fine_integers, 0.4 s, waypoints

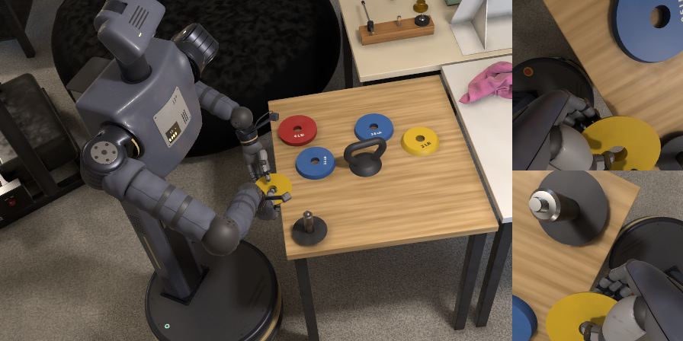R 289 145 69, -19 87 -45, 20 -41 -89, 33, tips 15 22 124, 21 70 125, 5 71 126, -12 73 122, -27 74 109. L 236 208 69, 61 -66 -45, 22 -40 89, 34, tips 15 -22 125, 20 -71 125, 4 -72 126, -13 -73 122, -28 -74 109. Base. Camera 974 -872 1640, -38 53 -76, 89 44 -14
28949,14503,6941,-20108,-3279,710,3348,1505,2214,12404,2140,7033,12537,454,7091,12550,-1246,7251,12187,-2727,7413,10914,23568,20838,6933,19734,6485,5338,3412,1471,-2230,12463,2045,-7129,12526,433,-7154,12572,-1289,-7255,12161,-2759,-7403,10902,0,0,0

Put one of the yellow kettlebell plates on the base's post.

32918,11916,13503,-20336,-1449,-419,2942,1518,2212,12404,2029,6322,12331,354,6989,12445,-1247,7158,12089,-2712,7454,10906,28756,19027,13449,20089,4657,4226,1900,1483,-2220,12463,2147,-6324,12424,367,-6902,12455,-1314,-7212,12153,-2756,-7389,10902,-1,1,0
